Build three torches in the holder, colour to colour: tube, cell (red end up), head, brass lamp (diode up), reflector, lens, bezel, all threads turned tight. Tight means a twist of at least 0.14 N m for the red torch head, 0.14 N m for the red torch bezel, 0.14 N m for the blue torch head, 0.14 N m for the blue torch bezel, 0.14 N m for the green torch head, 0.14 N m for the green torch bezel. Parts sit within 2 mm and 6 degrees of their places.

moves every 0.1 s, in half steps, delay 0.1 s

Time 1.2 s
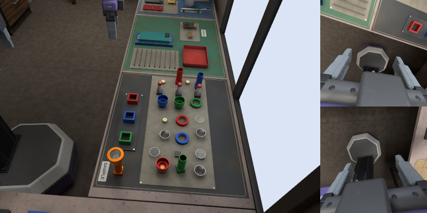C549 R396605383500600500508500400094e366564306 L461625457500600500507500400094e385549486

hold
B504500503
B514500510
B528501521
L507506504 B542501531
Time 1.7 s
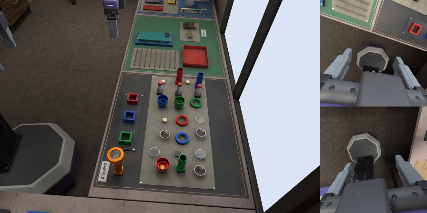C549 R399605384501600500509500400094e369564307 L462625459501600500509500400094e386549486

L511508506 B552502537
R509502505 B560502542
B563503545
B563503545
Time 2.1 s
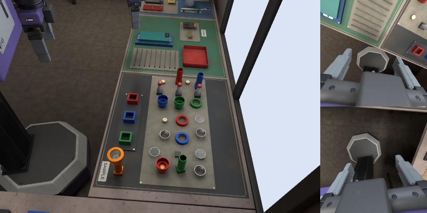C549 R427605397500600500521500402094e401564315 L481626479500600500520500402094e400549496

B559502543
B553502536
B543501530
B530501522
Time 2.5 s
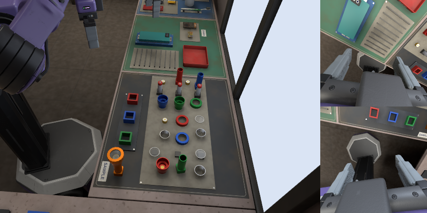C549 R454605415500600500532500405094e439563330 L498626502500600500532500405094e415549509

B515500512
hold
hold
L496496495
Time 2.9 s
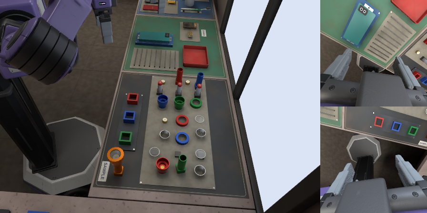C549 R460605419500600500535500406094e452563336 L501626508500600500535500406094e420549514

hold
hold
hold
hold
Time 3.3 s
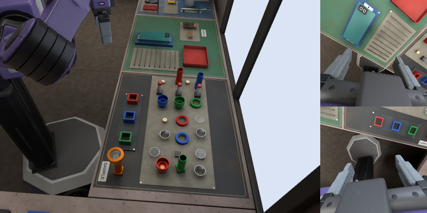C549 R460605419500600500535500406094e451563336 L501626507500600500535500406094e420549514

R500500500500500500460
R517500507500502500460
R540500515500504500460
R569500528500508500483
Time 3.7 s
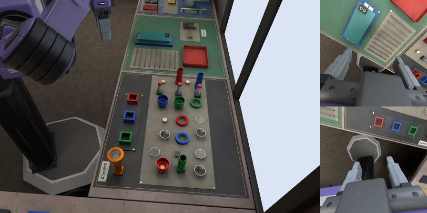C549 R461605419500600500535500406051e452563337 L500625507500600500535500406094e420549514

R594500537500510500500
R610502544500512500500
R622504548500514500500
R626510548501514498500
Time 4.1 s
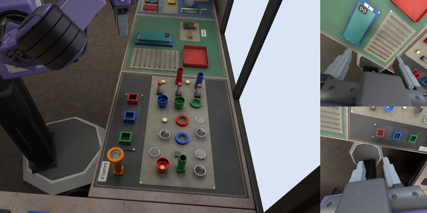C549 R476605425499600500529500404041e456560343 L501625507500600500535500406094e420549514

R628516549501514498500
R626526548501514498500
R625534547501514498500
R620546547501514498500
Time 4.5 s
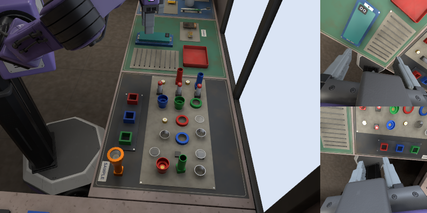C549 R496608433499600500521500402041e463558354 L501625507500600500535500406094e420549514

R617560545499514497500
R607576542499514497500
R598588537501514498500
R583602531502514496500
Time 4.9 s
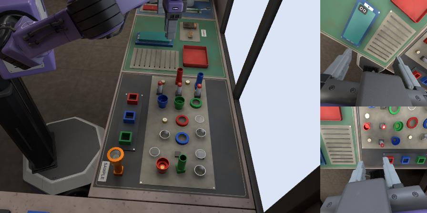C549 R515618440499600499514499401041e470560368 L501626507500600500535500406094e420549514

R568614525502514496500
R549622519501514498500
R532620513501514498500
R519604508501512498500
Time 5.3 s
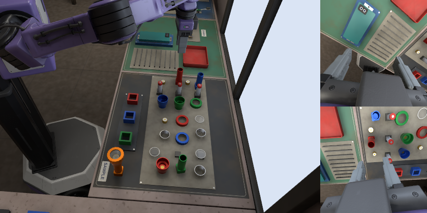C549 R526636444499600500506500400041e476569376 L501626507500600500535500406094e420549514

R510580503501508498500
R504548502
hold
hold
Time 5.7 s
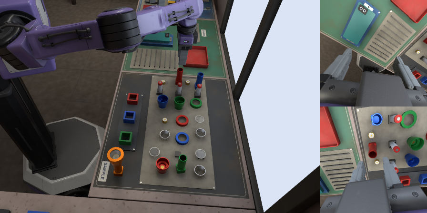C549 R528649445500600500501500400041e479576378 L501626507500600500535500406094e420549514

hold
hold
R500516500
R501534503
R501554503
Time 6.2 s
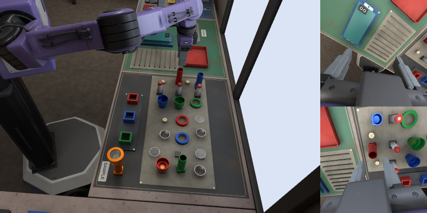C549 R528649445500600500501500400041e479577378 L501626507500600500535500406094e420549514

R501564503
R501568503
R500568500
R500560500
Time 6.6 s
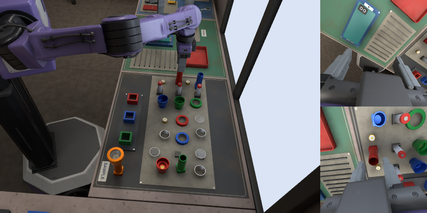C549 R528659445500600500501500400041e481581380 L501626507500600500535500406094e420549514

R500548500
R500530500
hold
hold
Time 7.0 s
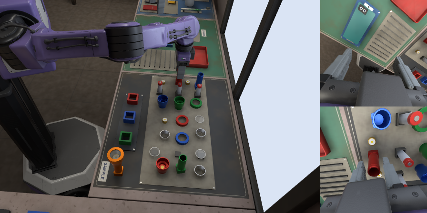C549 R528668445500600500501500400041e481586381 L501626507500600500535500406094e420549514

hold
hold
R500500500500500500478
hold
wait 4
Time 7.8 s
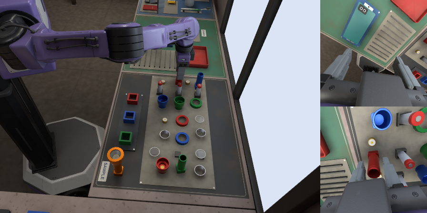C549 R528668445500600500501500400041e481586381 L501626507500600500535500406094e420549514

hold
hold
R498490499
R498472499500500500492
R493444496
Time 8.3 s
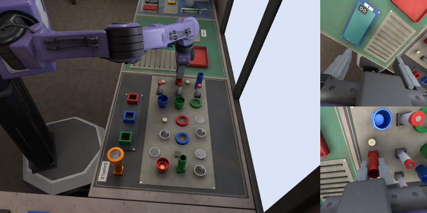C549 R528668445500600500501500400024e481586381 L501626507500600500535500406094e420549514

R481418490
R460406476
R435410460
R413428446
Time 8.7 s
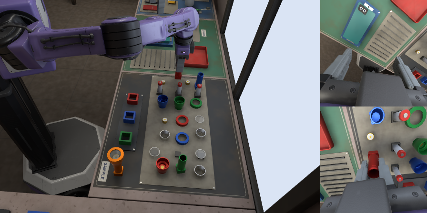C549 R526657444501600500501500400024e480580377 L501626507500600500535500406094e420549514

R396450435499502502500
R388470430
R384486428
R382500427
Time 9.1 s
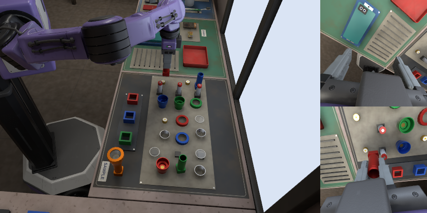C549 R510647434501600500501500400024e474573361 L501626507500600500535500406094e420549514

R382510427
R388524430
R395540437e455542419
R416552450e465542438
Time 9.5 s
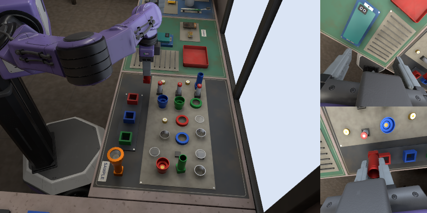C549 R492648423501600500500500400024e466574345 L501626507500600500535500406094e420549514

R443556467
R470546484
R488528493
R496512498
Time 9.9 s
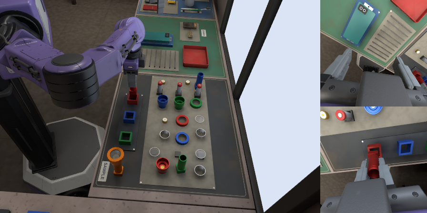C549 R480657416500600500500500400024e461580337 L501625507500600500535500406094e420549514

hold
hold
hold
R501508498
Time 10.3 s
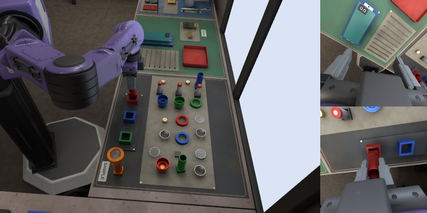C549 R480658416500600500500500400024e461581337 L501625507500600500535500406094e420549514

R502516496500498500500
R502518496
R501516498
R500518500
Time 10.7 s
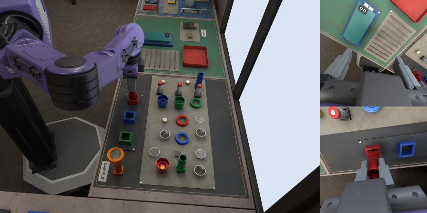C549 R480660415500600500501500400024e462581337 L501626507500600500535500406094e420549514

R499522502
R500528500
R500530500
R500526500
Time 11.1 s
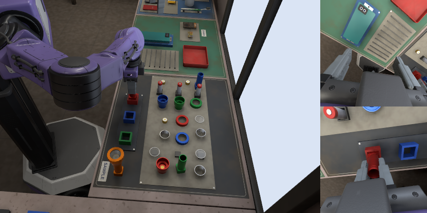C549 R480664415500600500501500400024e462582338 L501626507500600500535500406094e420549514

R500520500
hold
hold
hold
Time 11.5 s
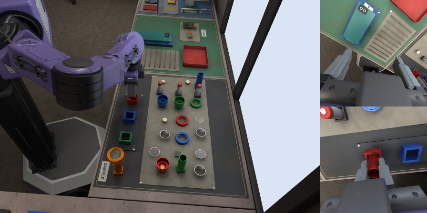C549 R480668415500600500501500400024e463583339 L501626507500600500535500406094e420549514

hold
R498500499500500500517
hold
hold
hold
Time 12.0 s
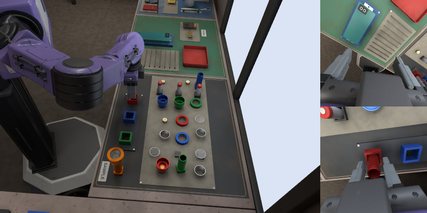C549 R480668415500600500501500400041e463583338 L501626507500600500535500406094e420549514

R500488500
R499468502
R515446506500506500500
R540432515500514500500
R574436526500524500500
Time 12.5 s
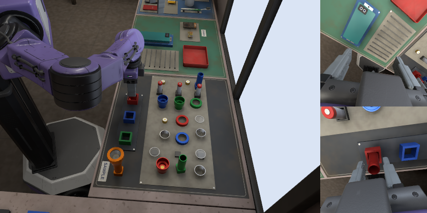C549 R481664415500600500501500400041e462582338 L501626507500600500535500406094e420549514

R604452538500532500500
R626472545500536500500
R637486549500540500500
R640494548501540498500
